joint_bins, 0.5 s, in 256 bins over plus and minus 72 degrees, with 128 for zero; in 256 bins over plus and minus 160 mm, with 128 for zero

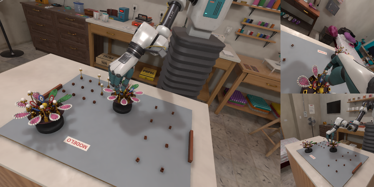R joints 29 16 82 -7 -78 34, 572 -415 143, 4 -3 -100, 78 -62 5, 3, tips 15 33 125, 16 60 126, 7 44 71, -10 41 62, -21 40 57. Torso joints 459. Base. Camera 1015 -361 475, -80 5 -60, -7 98 16

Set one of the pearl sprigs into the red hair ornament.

128 128 128 128 128 128 33 128 122 128 127 134 128 128 128 130 128 128 130 128 128 129 128 128 128 128
